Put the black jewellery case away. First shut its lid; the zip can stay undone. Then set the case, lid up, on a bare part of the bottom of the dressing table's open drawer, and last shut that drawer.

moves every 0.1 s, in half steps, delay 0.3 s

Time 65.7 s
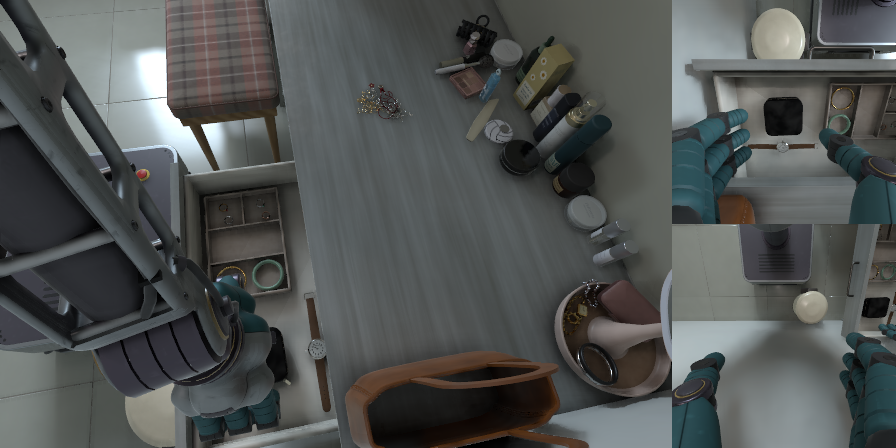C567 R358585222499600501598501519202t500381732i537616735m500616735r463616735e285439283 L470660258499600501481499598120t500576732i537428734m500427734r463428734e447474301

L394486551513500497500
L394486551514500499500
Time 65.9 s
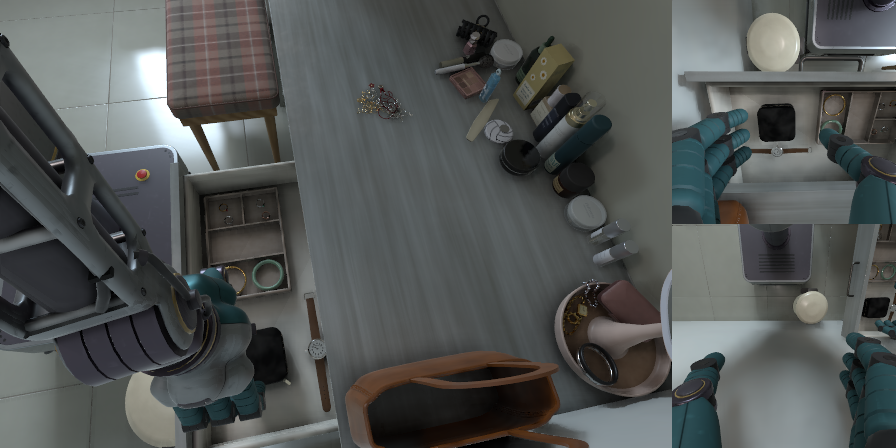C567 R358585222499600501598501519202t500381732i537616735m500616735r463616735e285439283 L462660261500600502481498598120t500576732i537428734m500427734r463428734e444471299

L393488552514500499500
L393488552513500500500
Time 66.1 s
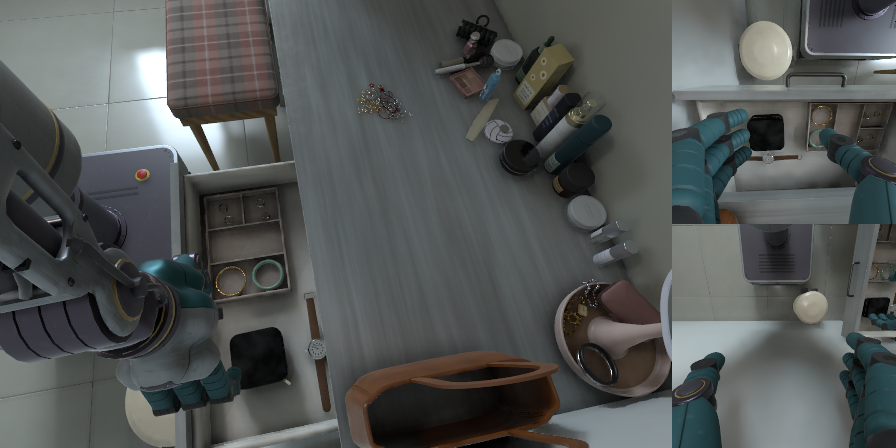C567 R358585222499600501598501519202t500381732i537616735m500616735r463616735e285439283 L452659267501600505481496598120t500576732i537428734m500427734r463428734e438467297

L393488552513502500500
L393490552514502499500
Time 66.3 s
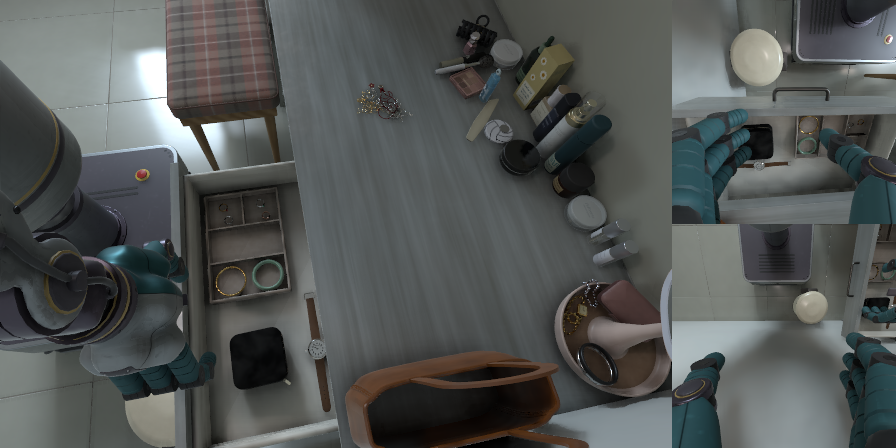C567 R358585222499600501598501519202t500381732i537616735m500616735r463616735e285440283 L441658272502600508480492598120t500576732i537428734m500427734r463428734e430464293

L393496552514500499500
L400518547513500500500
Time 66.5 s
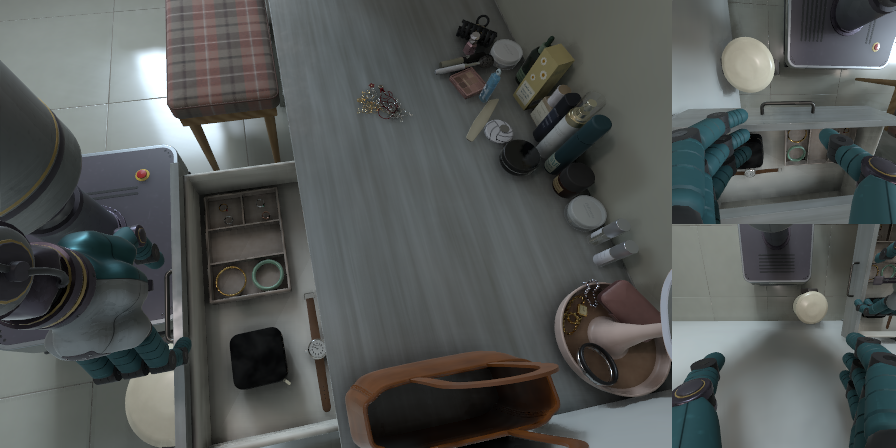C567 R358585222499600501598501519202t500381732i537616735m500616735r463616735e285440283 L430657277502599511480489597120t500576732i537428734m500427734r463428734e421462289

L412546542512500502500
L438576529509500502500
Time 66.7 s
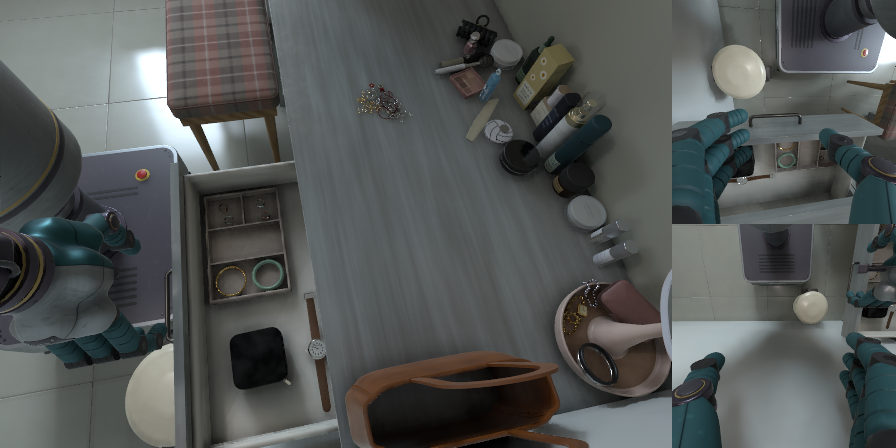C567 R358585222499600501598501519202t500381732i537616735m500616735r463616735e285440283 L419656283503599515480486597120t500576732i537428734m500427734r463428734e412460284

L463594514
L482598503
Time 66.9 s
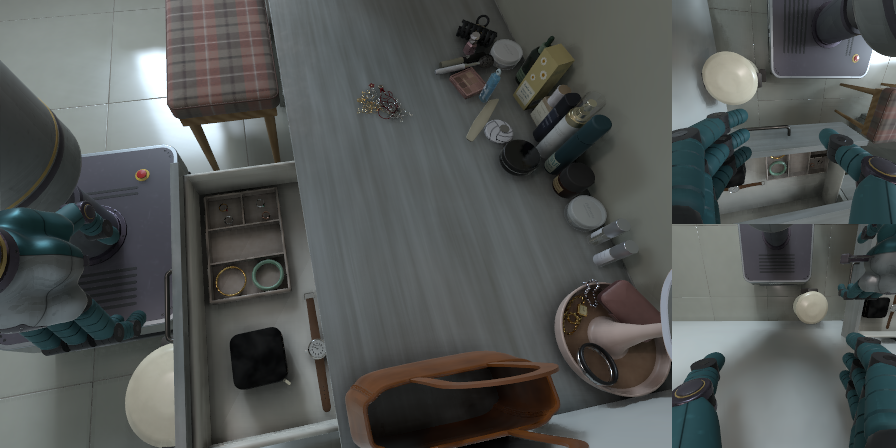C567 R358585222499600501598501519202t500381732i537616735m500616735r463616735e285440283 L409659287503598519480482596120t500576732i537428734m500427734r463428734e402461278

L493590502
L515562504
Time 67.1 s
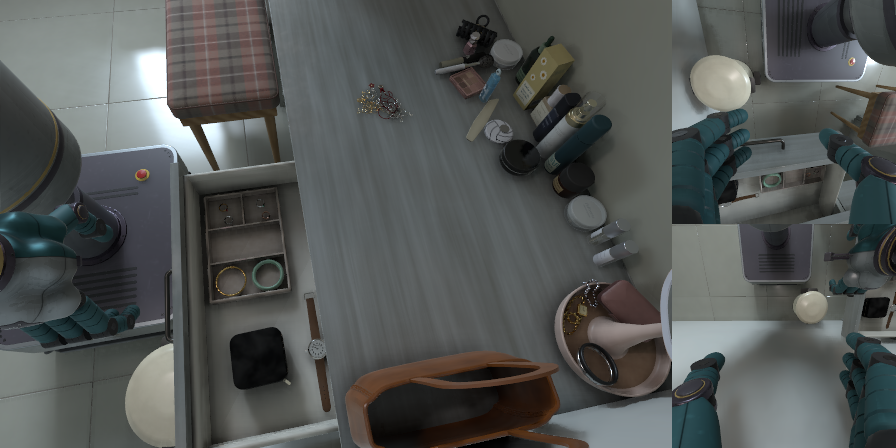C567 R358585222499600501598500519202t500381732i537616735m500616735r463616735e285440283 L404668290504598521479480596120t500576732i537428734m500427734r463428734e395469267

L532532508
L546508509497500500500
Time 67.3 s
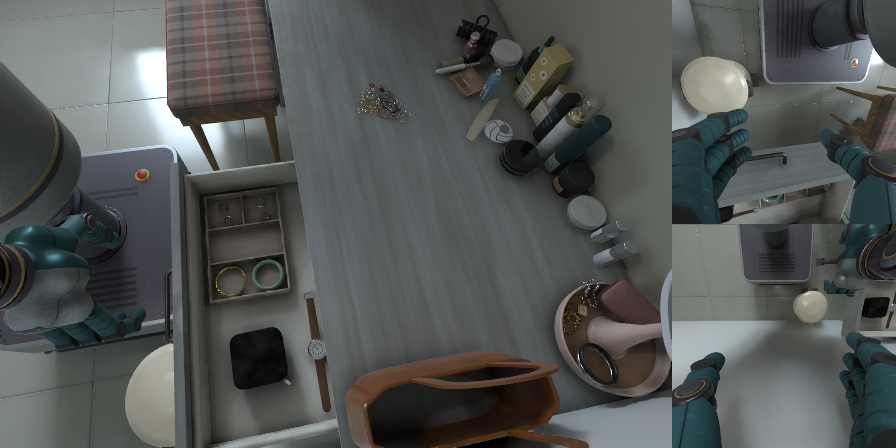C567 R358585222499600500598500519202t500381732i537616735m500616735r463616735e285440283 L402678290503597522480479596120t500576732i537428734m500427734r463428734e392481257

L552500512498500496500
L568498514499500492500
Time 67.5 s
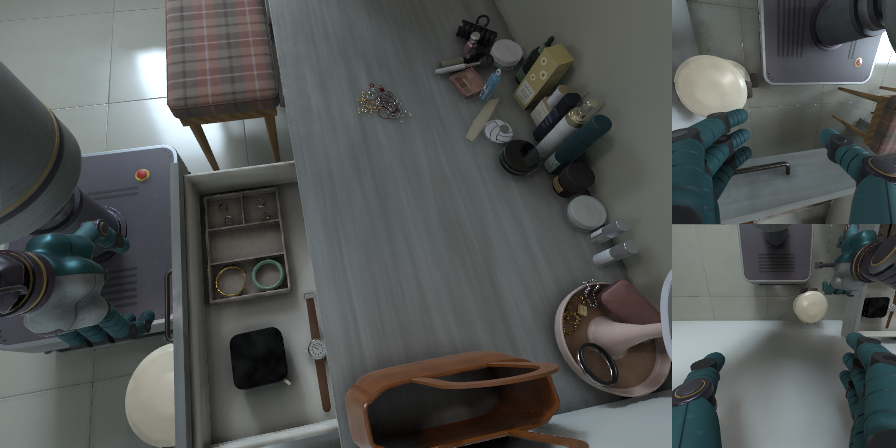C567 R358585222500600500598500520202t500381732i537616735m500616735r463616735e285439283 L405685290503597523480478596120t500576732i537428734m500427734r463428734e393490252

L589500518501498486500
L602502521502496481500
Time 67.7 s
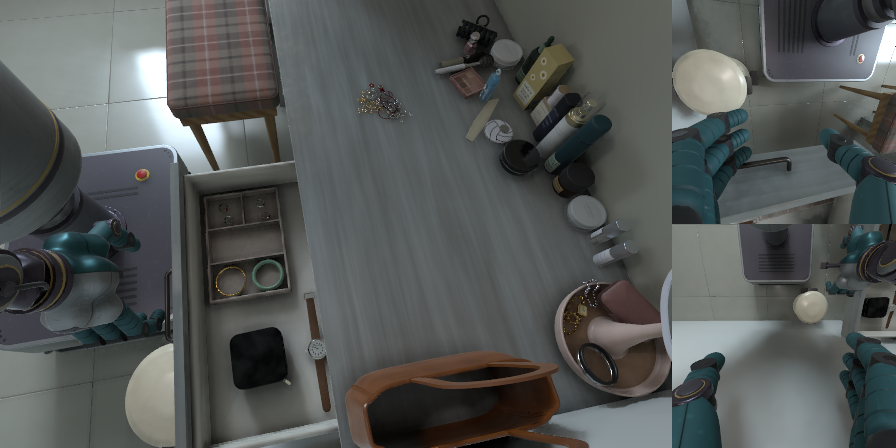C567 R358585222499600500598500519202t500381732i537616735m500616735r463616735e285439283 L410685291503597522480479596120t500576732i537428734m500427734r463428734e398492253

L605502520504496480500
L606502519503496477500r500498500
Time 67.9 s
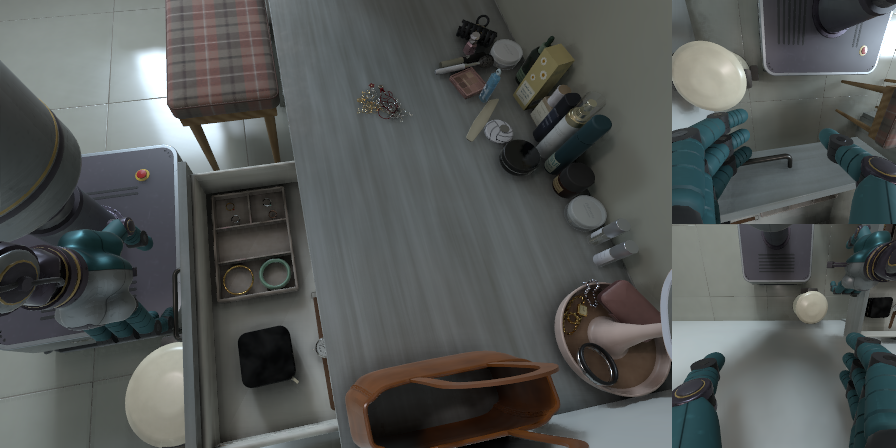C567 R358585222499600500598500519202t500381732i537616735m500616735r463616735e285439283 L416686293505597522481479596120t500576732i537428734m500427734r463428734e399492253

L607502520503496477500
L606502522503496477500e462556467
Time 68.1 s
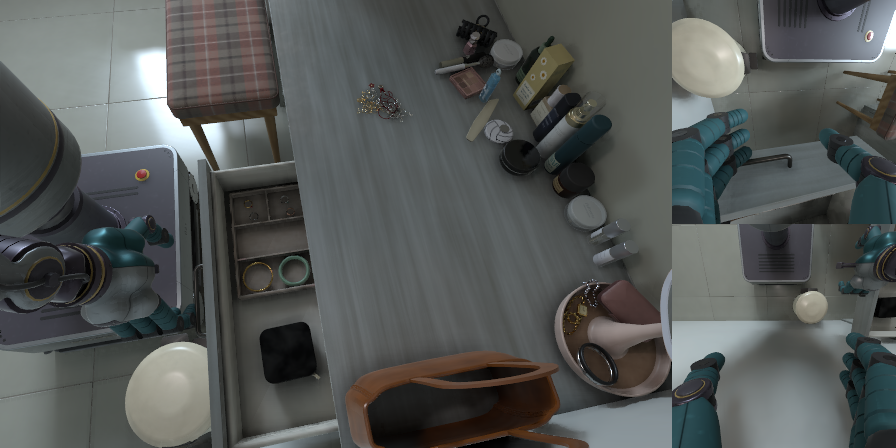C567 R358585222499600501598500519202t500381732i537616735m500616735r463616735e285440283 L427686295510597523480479596120t500576732i537428734m500427734r463428734e400494252

L606502522503498477500e465562467
L605502520502498478500r500497500e471564469
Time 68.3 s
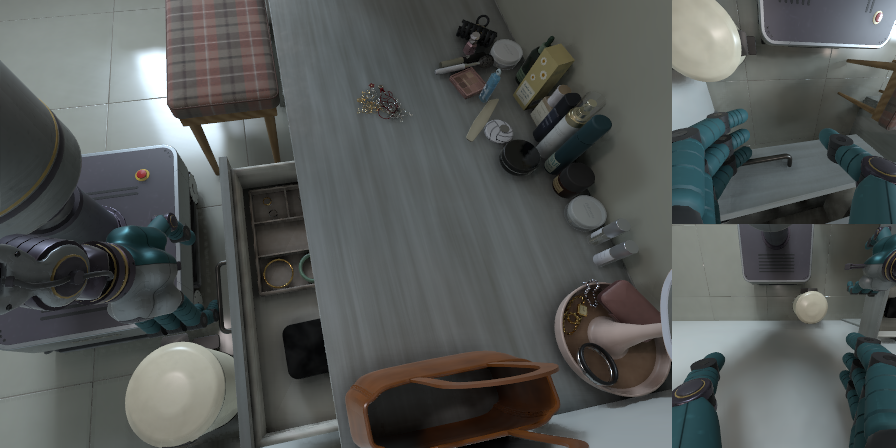C567 R358585222499600501598500520202t500381732i537616735m500616735r463616735e285440283 L437687297516596525479479595120t500576732i537428734m500427734r463428734e400498250

L606500519502496478500e485560475
L603498519
